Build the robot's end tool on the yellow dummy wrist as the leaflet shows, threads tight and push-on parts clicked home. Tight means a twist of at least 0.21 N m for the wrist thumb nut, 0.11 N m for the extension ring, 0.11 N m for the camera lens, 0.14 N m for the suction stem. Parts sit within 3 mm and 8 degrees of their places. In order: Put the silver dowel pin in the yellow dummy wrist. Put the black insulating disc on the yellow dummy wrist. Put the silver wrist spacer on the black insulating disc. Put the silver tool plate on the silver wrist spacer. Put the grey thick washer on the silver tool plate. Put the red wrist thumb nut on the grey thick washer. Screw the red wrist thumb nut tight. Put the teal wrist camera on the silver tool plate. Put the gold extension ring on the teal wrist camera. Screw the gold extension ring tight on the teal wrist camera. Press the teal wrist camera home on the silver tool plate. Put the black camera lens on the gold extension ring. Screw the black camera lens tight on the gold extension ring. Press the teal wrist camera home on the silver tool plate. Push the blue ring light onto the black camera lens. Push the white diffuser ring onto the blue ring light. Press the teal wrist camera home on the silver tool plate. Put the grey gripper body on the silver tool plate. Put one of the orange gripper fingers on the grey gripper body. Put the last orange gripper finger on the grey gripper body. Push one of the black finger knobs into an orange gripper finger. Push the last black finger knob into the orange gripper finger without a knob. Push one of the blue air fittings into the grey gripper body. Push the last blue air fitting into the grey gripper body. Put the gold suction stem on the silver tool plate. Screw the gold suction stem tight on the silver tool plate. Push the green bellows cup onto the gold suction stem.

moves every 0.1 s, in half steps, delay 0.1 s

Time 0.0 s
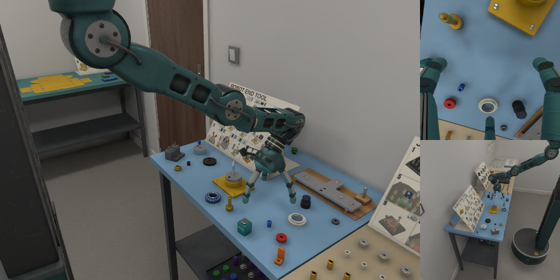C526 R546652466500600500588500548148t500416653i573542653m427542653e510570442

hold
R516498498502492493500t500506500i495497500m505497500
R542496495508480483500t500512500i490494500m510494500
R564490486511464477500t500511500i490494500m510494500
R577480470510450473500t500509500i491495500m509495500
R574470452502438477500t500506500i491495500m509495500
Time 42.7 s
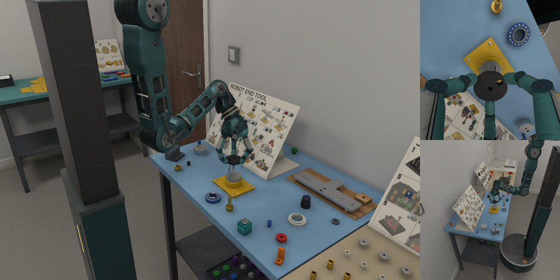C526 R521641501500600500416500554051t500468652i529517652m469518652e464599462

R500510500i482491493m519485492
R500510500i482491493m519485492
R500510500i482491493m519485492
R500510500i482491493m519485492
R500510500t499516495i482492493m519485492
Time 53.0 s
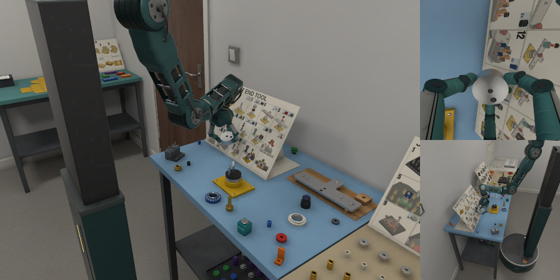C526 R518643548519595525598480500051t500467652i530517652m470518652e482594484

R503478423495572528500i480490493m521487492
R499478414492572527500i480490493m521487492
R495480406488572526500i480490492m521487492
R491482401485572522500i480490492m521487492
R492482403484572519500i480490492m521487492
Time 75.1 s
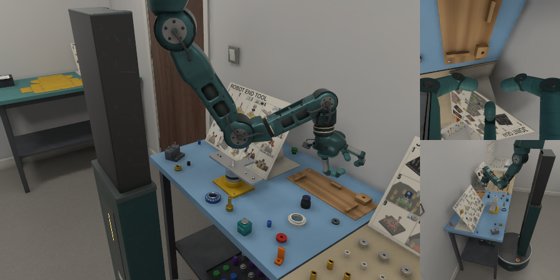C526 R610637467562578501570443543040t500471637i524514636m476514636e523601473

R468548456457452542500
R459552461467452548500
R450554465476454553500
R442552467484456558500
R434550469491458562500
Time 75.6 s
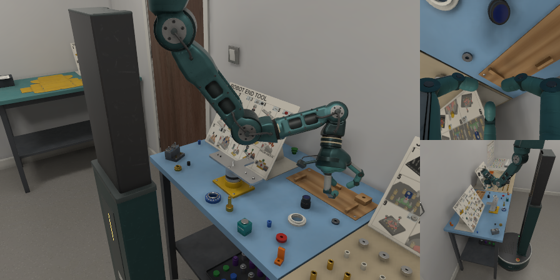C526 R598650458524597500560486579040t500471637i524514636m476514636e529598472

R457546468494456549500
R501542465496450526500
R529536468498452509500
R533526475500460502500
R525516483500474498500
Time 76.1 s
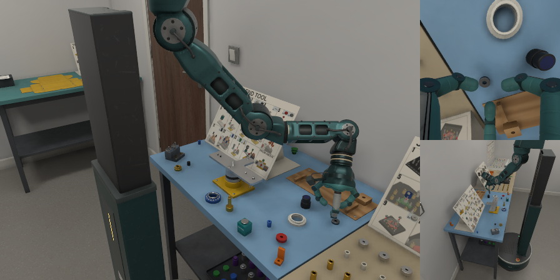C526 R596661450499600500524500597040t500471637i524514636m476514636e536592470

R511506493
R502500500500498498500
hold
hold
R500512502
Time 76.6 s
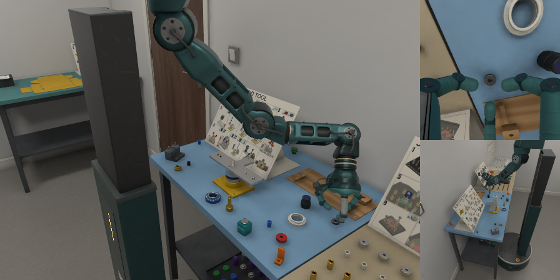C526 R598662449500600500519500598040t500471637i524514636m476514636e536592469

R500530502
R500538502
R500534500
R500522500
hold
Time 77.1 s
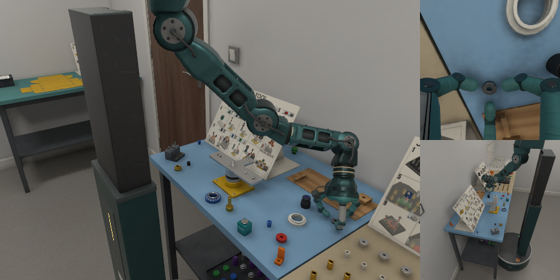C526 R598670449500600500519500598040t500471637i524514636m476514636e539589469

hold
hold
Rt500502500
Rt500506500i496498500m504498500
hold
Rt500504500i496498500m504498500
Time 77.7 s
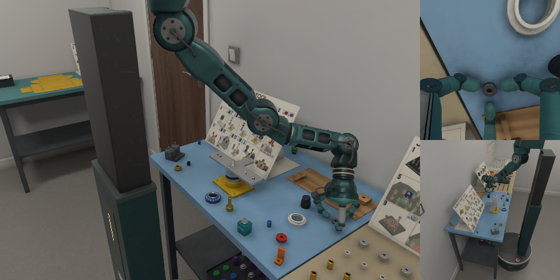C526 R598670449500600500519500598033t500476637i522513636m478513636e539589469

Rt500503500i496498500m504498500
Rt500503500i496498500m504498500
Rt500503500i496498500m504498500
Rt500503500i496498500m504498500
Rt500504500i496498500m504498500
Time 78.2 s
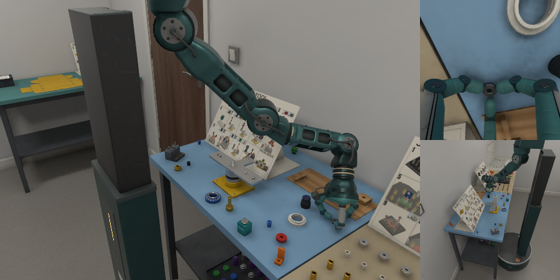C526 R598670449500600500519500598020t500481637i516509636m484509636e539589469

Rt500504500i496498500m504498500
Rt500504500i496498500m504498500
R500502500t500501499i498499499m502499499
Rt500503497i495497496m505497496
Rt500505495i492495493m508496493
hold
